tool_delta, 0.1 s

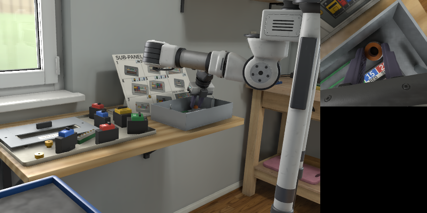R 183 370 1527, -14 91 39, 94 0 34, 27. Base. Camera 407, 1 24 97, 100 -4 0

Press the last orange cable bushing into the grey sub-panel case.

R494499515500498500474 B500500500
